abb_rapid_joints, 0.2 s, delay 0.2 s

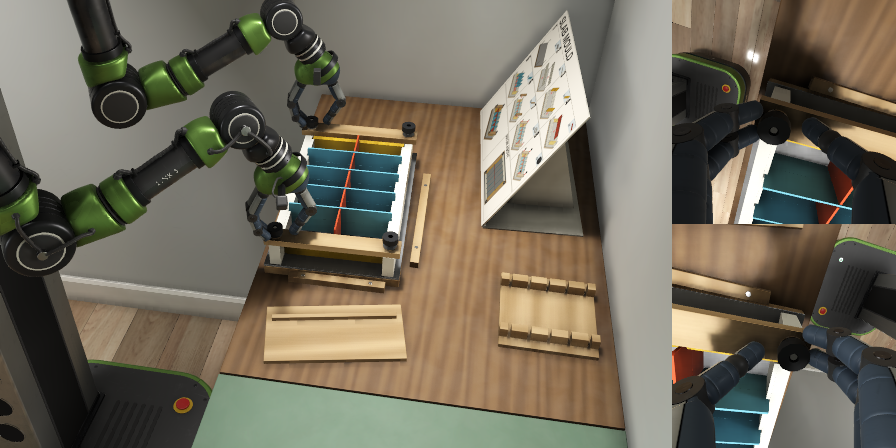R joints -37 6 108 -10 -79 -164, 455 39 958, -7 -2 -100, -94 -33 7, 33, tips 0 -25 145, 12 24 147, -12 26 147. L joints 28 -3 117 10 -78 164, 447 399 958, -4 0 -100, 98 20 -4, 33, tips 0 24 145, 12 -26 146, -12 -27 147. Torso joints 711. Base. Camera 737 -955 1833, -14 75 -64, 98 18 0
T_ROB_R: MoveAbsJ [-36.7,5.5,108.2,-10.0,-79.1,-163.6], vmax, fine, tool0;
T_ROB_R: g_MoveTo 33.4;
T_ROB_R: Set_thumb [0.0,-25.3,144.9];
T_ROB_R: Set_index [11.5,24.2,146.7];
T_ROB_R: Set_middle [-11.5,26.3,147.1];
T_ROB_L: MoveAbsJ [28.4,-2.7,117.3,10.2,-78.3,164.3], vmax, fine, tool0;
T_ROB_L: g_MoveTo 33.5;
T_ROB_L: Set_thumb [0.0,24.0,144.9];
T_ROB_L: Set_index [11.5,-25.9,146.4];
T_ROB_L: Set_middle [-11.5,-27.2,146.6];
Set_torso [710.9];
Set_base [0.0,0.0,0.0];

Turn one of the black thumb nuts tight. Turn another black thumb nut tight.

T_ROB_R: MoveAbsJ [-36.6,5.6,108.1,-10.1,-79.0,-163.7], vmax, fine, tool0;
T_ROB_R: g_MoveTo 17.6;
T_ROB_R: Set_thumb [0.0,-25.4,144.9];
T_ROB_R: Set_index [11.5,24.1,147.1];
T_ROB_R: Set_middle [-11.5,16.4,144.5];
T_ROB_L: MoveAbsJ [27.4,-1.6,116.6,9.0,-80.2,165.2], vmax, fine, tool0;
T_ROB_L: g_MoveTo 36.0;
T_ROB_L: Set_thumb [0.0,27.1,145.7];
T_ROB_L: Set_index [11.5,-25.6,146.3];
T_ROB_L: Set_middle [-11.5,-25.8,146.4];
